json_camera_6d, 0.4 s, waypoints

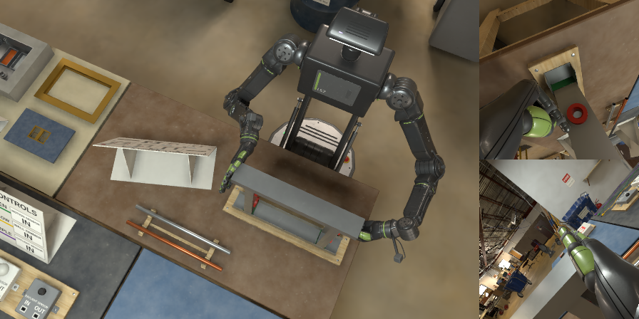R 42 68 1430, 47 82 -33, -88 43 -17, 30, tips 56 104 74, 27 144 97, 4 154 102, -17 145 97, -39 121 88. L 379 268 1595, -99 -11 3, 1 -36 -93, 0, tips 9 -60 115, 21 -26 113, 6 -47 62, -10 -43 56, -22 -42 51. Base. Camera 1710, 0 -37 -93
{"right": {"position": [0.042, 0.068, 1.430], "rotation": [0.002, -0.369, -0.929, -0.884, 0.433, -0.174], "gripper": 0.030, "thumb": [0.056, 0.104, 0.074], "index": [0.027, 0.144, 0.097], "middle": [0.004, 0.154, 0.102], "ring": [-0.017, 0.145, 0.097], "little": [-0.039, 0.121, 0.088]}, "left": {"position": [0.379, 0.268, 1.595], "rotation": [-0.108, 0.927, -0.359, 0.013, -0.360, -0.933], "gripper": 0.000, "thumb": [0.009, -0.060, 0.115], "index": [0.021, -0.026, 0.113], "middle": [0.006, -0.047, 0.062], "ring": [-0.010, -0.043, 0.056], "little": [-0.022, -0.042, 0.051]}, "base": [0.000, 0.000, 0.000]}

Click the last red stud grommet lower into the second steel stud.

{"right": {"position": [0.040, 0.068, 1.431], "rotation": [0.001, -0.369, -0.930, -0.885, 0.432, -0.173], "gripper": 0.030, "thumb": [0.056, 0.104, 0.074], "index": [0.027, 0.144, 0.097], "middle": [0.004, 0.154, 0.102], "ring": [-0.017, 0.145, 0.097], "little": [-0.040, 0.122, 0.085]}, "left": {"position": [0.383, 0.265, 1.595], "rotation": [-0.111, 0.927, -0.359, 0.006, -0.361, -0.933], "gripper": 0.000, "thumb": [0.015, -0.068, 0.110], "index": [0.023, -0.026, 0.112], "middle": [0.006, -0.046, 0.062], "ring": [-0.010, -0.044, 0.055], "little": [-0.022, -0.042, 0.050]}, "base": [0.000, 0.000, 0.000]}
